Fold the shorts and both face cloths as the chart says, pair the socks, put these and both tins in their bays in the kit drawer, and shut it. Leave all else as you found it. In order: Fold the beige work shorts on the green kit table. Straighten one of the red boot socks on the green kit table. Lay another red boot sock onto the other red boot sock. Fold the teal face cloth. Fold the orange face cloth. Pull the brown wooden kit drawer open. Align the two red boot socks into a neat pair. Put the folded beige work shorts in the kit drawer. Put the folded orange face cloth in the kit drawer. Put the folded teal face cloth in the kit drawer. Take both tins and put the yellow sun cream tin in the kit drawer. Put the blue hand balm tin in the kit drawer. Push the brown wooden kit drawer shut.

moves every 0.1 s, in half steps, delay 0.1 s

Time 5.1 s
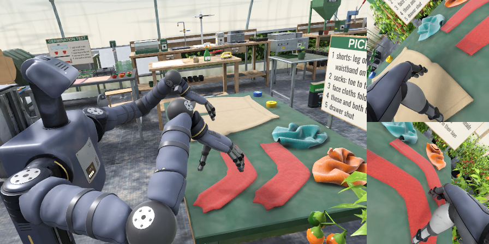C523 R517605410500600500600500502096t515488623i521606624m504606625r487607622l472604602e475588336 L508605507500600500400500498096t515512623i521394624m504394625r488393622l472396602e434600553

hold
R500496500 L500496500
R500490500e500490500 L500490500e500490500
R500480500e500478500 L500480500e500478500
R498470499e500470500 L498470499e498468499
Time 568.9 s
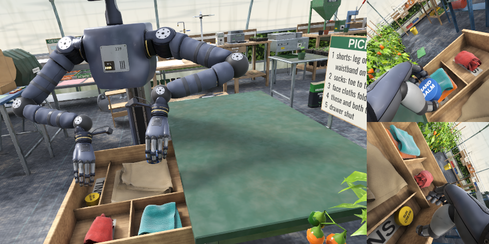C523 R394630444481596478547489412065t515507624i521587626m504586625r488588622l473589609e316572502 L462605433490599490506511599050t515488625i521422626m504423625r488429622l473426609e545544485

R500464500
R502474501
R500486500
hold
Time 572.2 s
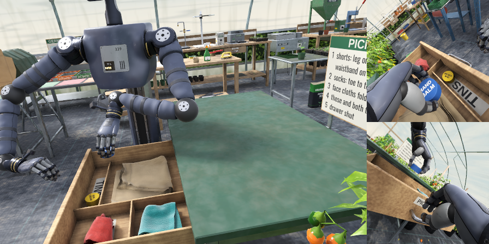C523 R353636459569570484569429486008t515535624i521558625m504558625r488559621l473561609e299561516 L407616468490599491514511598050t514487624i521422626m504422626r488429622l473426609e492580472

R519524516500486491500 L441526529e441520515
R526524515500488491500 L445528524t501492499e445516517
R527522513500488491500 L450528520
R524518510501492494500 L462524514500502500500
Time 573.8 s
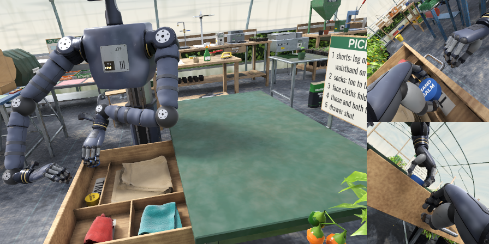C523 R361644464578562496562422497008t515535624i521558625m504558625r488559621l473561609e311572509 L387631476490599492518510598050t516487624i520422625m504422625r488429622l473426609e473588479

L500538500
L500538500500502500500
L500540500
L500540500
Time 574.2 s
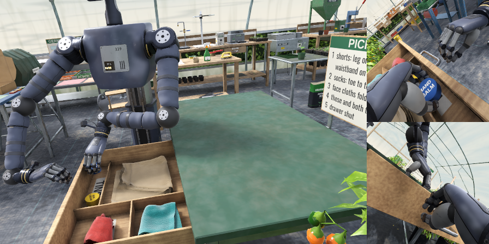C523 R361644464578562496562422497008t515535624i521558625m504558625r488559621l473561609e311572509 L387640476489599492520511597050t516487624i520422625m504422625r488429622l473426609e474589480

L500538500t499490499e497502505
L502538501
R500500500501500498500 L500536500
L499534502
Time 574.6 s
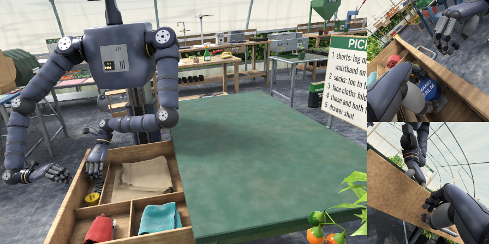C523 R361644464578562496562422497008t515535624i521558625m504558625r488559621l473561609e311571509 L387649476489599492520511597050t515487624i520422625m504422625r488429622l473426609e474590482

L500526500
L500516500
L500508500
hold
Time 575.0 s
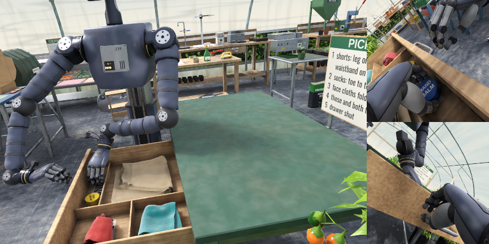C523 R361644464579562496561421497008t515535624i521558625m504558625r488559621l473561609e312572509 L387654476489599492520511597050t515487624i520422625m504422625r488429622l473426609e474591484

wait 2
Lt500495500i500502500m500503500
Lt501500500i500501500m500501500
Lt500501500i500498500m500498500r500498500l500498500
Lt500502500i500497500m500497500r500497500l500497500
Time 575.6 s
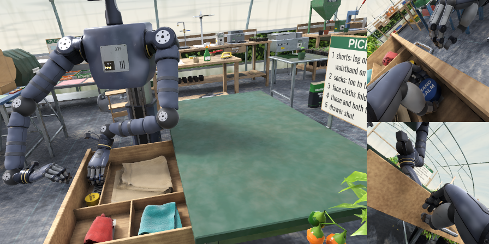C523 R361644464579562496561421497008t515535624i521558625m504558625r488559621l473561609e312572509 L387654476489599492520511597052t515488624i520422625m504422626r488429622l473426609e474591484

Lt500503500i500496500m500496500r500495500l500495500
Lt500506500i500494500m500493500r500490500l500489500
Lt500504500r500487500
Lt500502500
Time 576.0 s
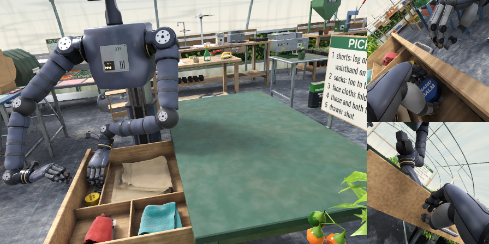C523 R361644464579562496561421497008t515535624i521558625m504558625r488559621l473561609e312572509 L387654476489599492520511597062t515493624i520416625m504416626r488421622l473417610e474591484

Ll500498500
Lt500499500i501499500l500498500
Ll500498500
hold
hold
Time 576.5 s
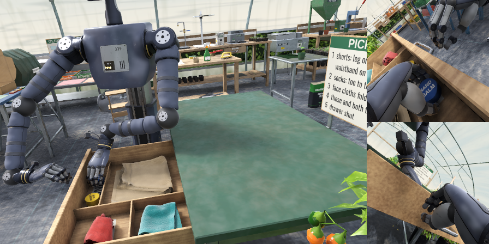C523 R361644464579562496561421497008t515535624i521558625m504558625r488559621l473561609e312572509 L387654476489599492520511597064t515493624i521414625m504413626r488413622l473411609e474591484

hold
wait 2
L502486501
L502472501
L500456500e502490483
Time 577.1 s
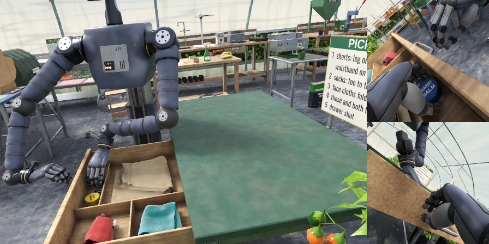C523 R361644464579562496561421497008t515535624i521558625m504558625r488559621l473561609e312572509 L387653476489599492520511597064t515493624i521414625m504413626r488413622l473411609e474591484

L500442500e500488478
L501430498e501488480
L503424499e500488482
L505422498501498498500e498486481
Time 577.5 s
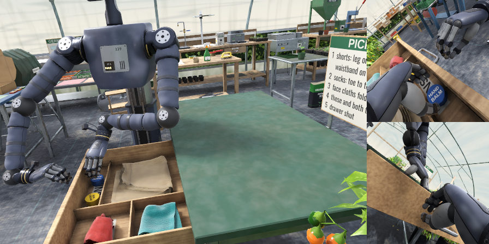C523 R361644464579562496561421497008t515535624i521558625m504558625r488559621l473561609e311572509 L387641476489599492520511597064t515493624i521414625m504413626r488413622l473411609e475589480

L507426499e496488482
L509436496500496500500e496490485
L515448492498494499500e502490487
L529458483499494497500
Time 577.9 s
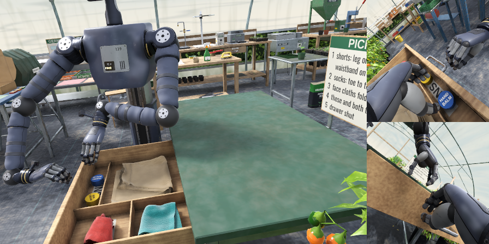C523 R361644464579562496561421497008t515535624i521558625m504558625r488559621l473561609e311572509 L388625476489599492518510598064t515493624i521414625m504413626r488413622l473411609e474586476

L543462477499492497500
L555466470499492497500
L564470465501492498500
L571472462501492498500e565478481
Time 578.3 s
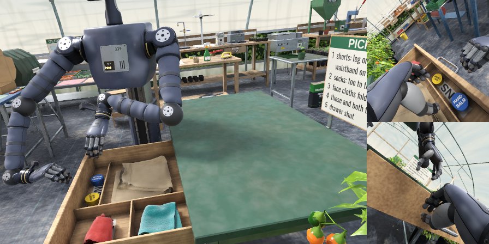C523 R361644464579562496561421497008t515535624i521558625m504558625r488559621l473561609e312572509 L397616471492599490513511599064t515493624i521414625m504413626r488413622l473411609e480583473

L574474459499492497500e567472482
L573478461499492497500e568472489
L570480463499492497500e567474496
L564484465501492498500e564472498
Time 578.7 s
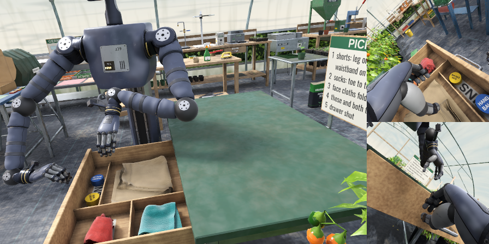C523 R361644464579562496561421497008t515535624i521558625m504558625r488559621l473561609e312572509 L413610462493599490507510599064t515493624i521414625m504413626r488413622l473411609e496578470

L563486464502494496500e561470499
L563486464502494496500e562468502
L563486464502494496500e563466505
L564488465502494496500e561464508
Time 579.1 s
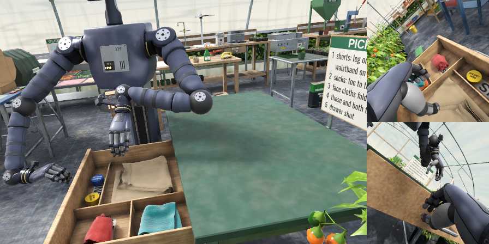C523 R361644464579562496561421497008t515535624i521558625m504558625r488559621l473561609e312572509 L428607454496599491502509600064t515493624i521414625m504413626r488413622l473411609e510571470

L564490467502494496500
L559492467502494496500
L554494469502496496500
L544496475501496498500
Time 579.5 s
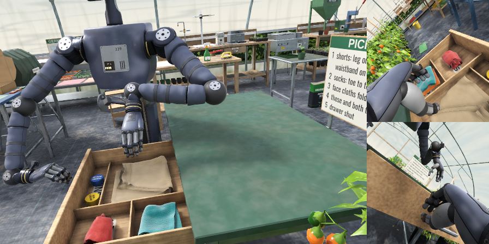C523 R361644464579562496561421497008t515535624i521558625m504558625r488559621l473561609e312572509 L442605447499600492498508600064t515493624i521414625m504413626r488413622l473411609e523564473

L530498484
L515500492
L504500497501500498500
hold
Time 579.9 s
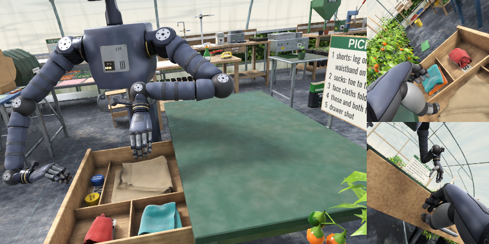C523 R361644464579562496561421497008t515535624i521558625m504558625r488559621l473561609e312572509 L449604443500600493496507600064t515493624i521414625m504413626r488413622l473411609e529560476

hold
R504508509500496500500
R512516517500492500500
R514518521500490500500
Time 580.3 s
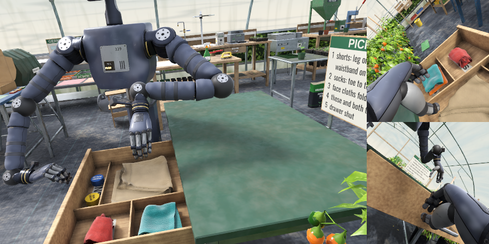C523 R361645465579562497561421497008t515535624i521558625m504558625r488559621l473561609e312572509 L449604443501600493496507600064t515493624i521414625m504413626r488413622l473411609e529560475

R512518521500492500500
R512518521500492500500
R513518520500492500500
R514510512500494500500
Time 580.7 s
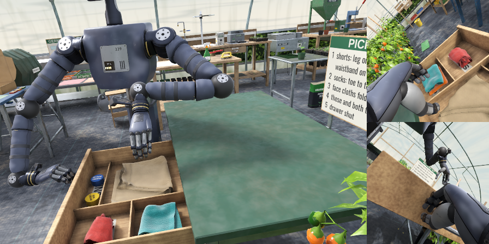C523 R364649470579561503561421501008t515535624i521558625m504558625r488559621l473561609e315575508 L449604443501600493496507600064t515493624i521414625m504413626r488413622l473411609e529560475

R515502505
R513500502
R513500502
R513500502
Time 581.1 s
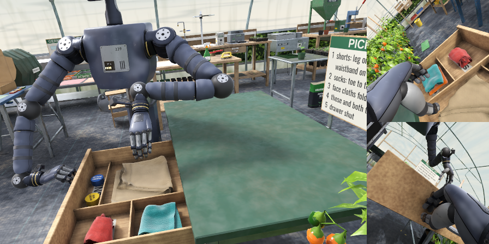C523 R367650472579561505561421503008t515535624i521558625m504558625r488559621l473561609e317576508 L449604443501600493496507600064t515493624i521414625m504413626r488413622l473411609e529560475

R514498503
R514500503
R517500502
R523500503m500502501
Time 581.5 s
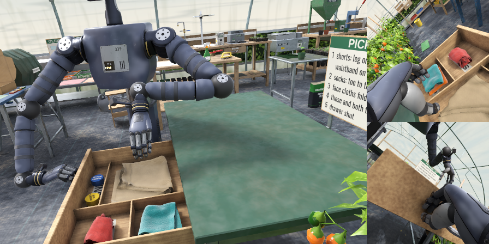C523 R369650472579561504561421503007t515535624i521557625m504556624r488559621l473561609e316576508 L449604443501600493496507600064t515493624i521414625m504413626r488413622l473411609e529560475

R531502504m500504502
R536502505i500503501m500505502
R539502506i500504501m500506502
R541502507m500507503
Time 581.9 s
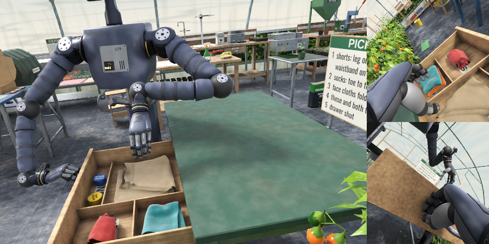C523 R373650472579561504561421503005t515535624i521556625m504555624r488559621l473561609e315576509 L448604443501600493496507600064t515493624i521414625m504413626r488413622l473411609e529560475

R544502506m500508503
R547502508i500505501m500508503
R552502508i500505501m500508503
R554500509i500504502
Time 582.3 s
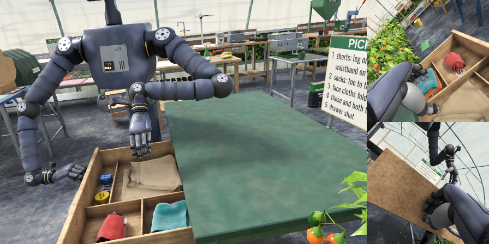C523 R380650473579561504561421503006t515535624i521557625m504556624r488559621l473561609e316576509 L448604443501600493496507600064t515493624i521414625m504413626r488413622l473411609e529560475

R554500509i500504502m500508503
R554500509m500508503
R554500509
R552500508
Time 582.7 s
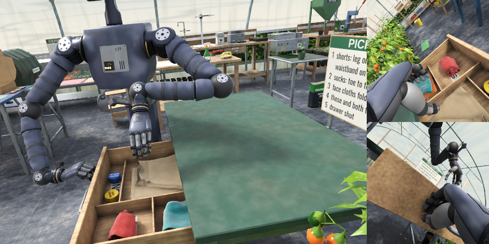C523 R389650475579561504561421502007t515535624i521558625m504558625r488559621l473561609e317577510 L448604443501600493496507600064t515493624i521414625m504413626r488413622l473411609e529560475

R552498508e511504492
R552498508i501504501
R554498509
R554498509
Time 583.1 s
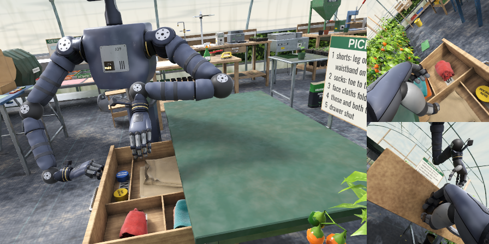C523 R398650476579562504562421503008t515535624i521558626m504558625r488559621l473561609e319578509 L448604443501600493496507600064t515493624i521414625m504413626r488413622l473411609e529560475

R554498509m499508503
R554500509i500505501
R554498509
R552498508m499507502
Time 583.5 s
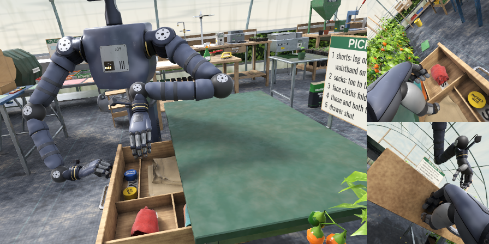C523 R407650477579561504561421503008t515535624i521558626m504558626r488559621l473561609e321580508 L448604443501600493496507600064t515493624i521414625m504413626r488413622l473411609e529560475

R552498508
R552498508
R552498508
R555498507
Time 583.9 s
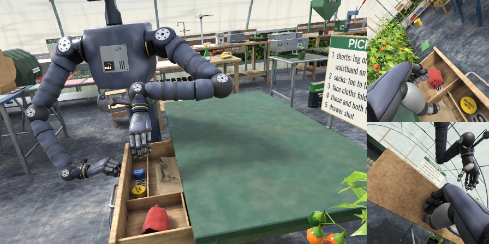C523 R415650479579561504561421503008t515535624i521559625m504558626r488559621l473561609e325582508 L448604443501600493496507600064t515493624i521414625m504413626r488413622l473411609e529560475

R555498507m500507502
R552498508i501504501
R552498508
R552498508
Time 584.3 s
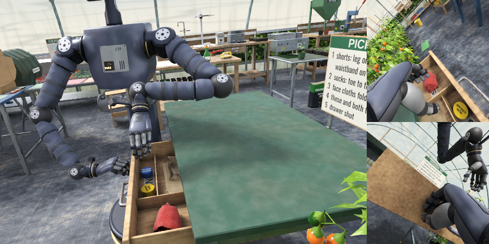C523 R425650480579561504561421503008t515535624i521558625m504558625r488559621l473561609e329585507 L448604443501600493496507600064t515493624i521414625m504413626r488413622l473411609e529560475

R554498509i500504501
R552498508
R552498508
R552498508
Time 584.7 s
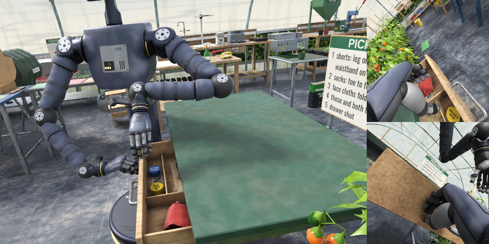C523 R433650481579561504561421503008t515535624i521558625m504558625r488559621l473561609e334587507 L448604443501600493496507600064t515493624i521414625m504413626r488413622l473411609e529560475

R554498509
R552498508
R552498508
R549498509
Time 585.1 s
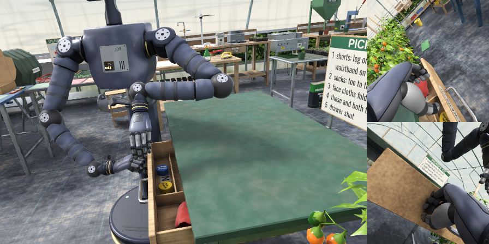C523 R442650483579561504561421503008t515535624i521559625m504558625r488559621l473561609e339589506 L448604443501600493496507600064t515493624i521414625m504413626r488413622l473411609e529560475

R546498507i500503501
R541498507
R539498506
R537498507
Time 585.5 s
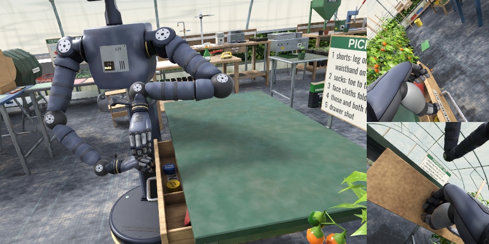C523 R450650484579561504561421503008t515535624i521559625m504558625r488559621l473561609e344591506 L449604443501600493496507600064t515493624i521414625m504413626r488413622l473411609e529560475

R533498505
R529498505
R525498504
R522498504
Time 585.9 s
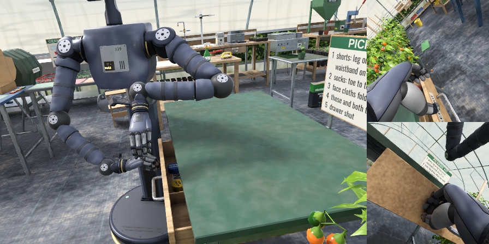C523 R455650484579561504561421503008t515535624i521558625m504558625r488559621l473561609e348592506 L449604443501600493496507600064t515493624i521414625m504413626r488413622l473411609e529560475

R521498504
hold
hold
hold
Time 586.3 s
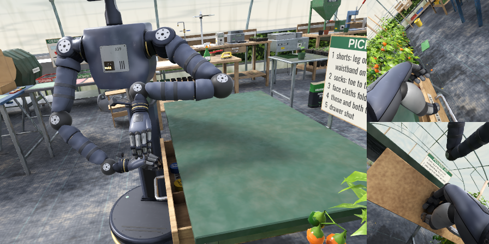C523 R457650485579561504561421503008t515535624i521558625m504558625r488559621l473561609e349592506 L449604443501600493496507600064t515493624i521414625m504413626r488413622l473411609e529560475

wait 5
Rm499507501
hold
R512498504
R516498504
R522498504m500507503
R529498505
R531498504
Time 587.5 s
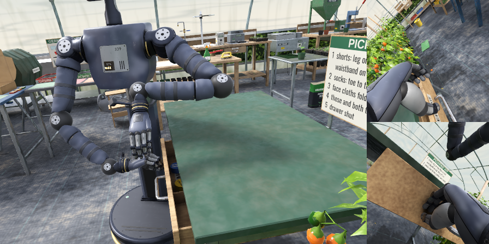C523 R458650485579561504561421503008t515535624i521558625m504558624r488559621l473561609e350592506 L448604443501600493496507600064t515493624i521414625m504413626r488413622l473411609e529560475

R533498505m500507503
R533498505
R533498505
R533498505
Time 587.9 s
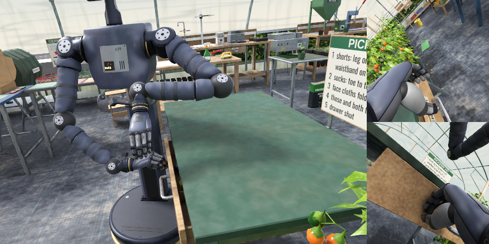C523 R463650485579561504561421503008t515535624i521558625m504558625r488559621l473561609e354593506 L448604443501600493496507600064t515493624i521414625m504413626r488413622l473411609e529560475

R532498507i500502501
R530498506
R527498504
R526498506i500503501
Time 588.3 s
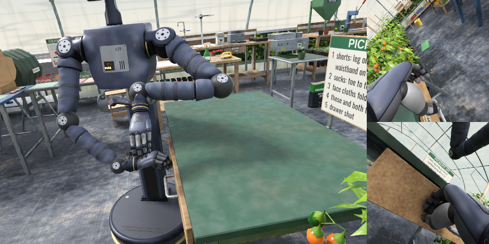C523 R467650486579561504561421503008t515535624i521558626m504558625r488559621l473561609e358593506 L449604443501600493496507600064t515493624i521414625m504413626r488413622l473411609e529560475

R524498505
R522498504
R520498505
R518498504
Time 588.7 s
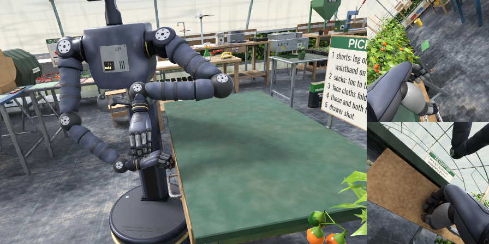C523 R470650487579561504561421503008t515535624i521558626m504559625r488559621l473561609e360594506 L448604443501600493496507600064t515493624i521414625m504413626r488413622l473411609e529560475

R516498504
hold
hold
R512498504m500506502
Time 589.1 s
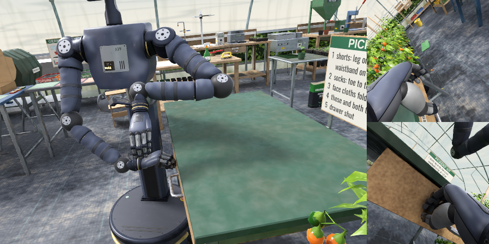C523 R472650487579561504561421503008t515535624i521558626m504559625r488559621l473561609e362594506 L449604443501600493496507600064t515493624i521414625m504413626r488413622l473411609e529560475

R516498504
R516498504
R516498504
R516498504
